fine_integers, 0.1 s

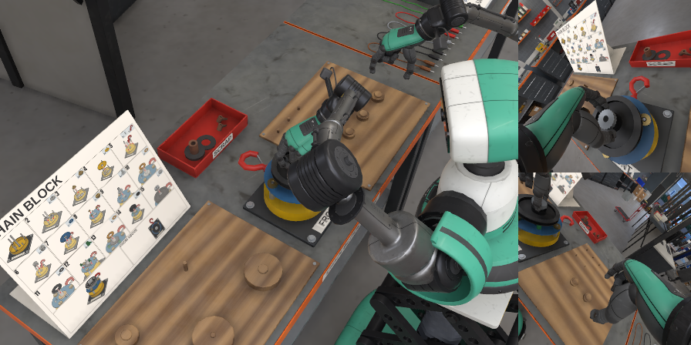R 363 -264 1104, 1 0 -100, 94 34 1, 47, tips 15 4 124, 15 89 126, 7 43 74, -10 40 66, -21 39 59. L 430 64 1040, 0 -1 -100, -64 -77 0, 43, tips 15 -18 124, 24 -75 125, 7 -76 125, -10 -40 66, -21 -39 59. Base. Camera 23 837 2048, 35 -53 -77, -83 -56 0
36269,-26425,110395,17975,25659,164,4705,1486,428,12431,1463,8933,12555,659,4332,7386,-1029,3963,6571,-2115,3909,5925,43048,6389,104041,29494,-10657,90,4275,1512,-1772,12447,2357,-7526,12517,661,-7567,12543,-967,-4009,6575,-2142,-3928,5919,0,0,0

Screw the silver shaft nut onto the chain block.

36244,-26400,110400,17976,25666,167,4727,1502,451,12434,1455,8977,12546,660,4333,7370,-996,3977,6545,-2073,3899,5919,43071,6400,104186,30383,-8066,175,4297,1497,-1784,12446,2357,-7506,12514,660,-7519,12538,-970,-4020,6530,-2076,-3954,5845,-2,-2,-3
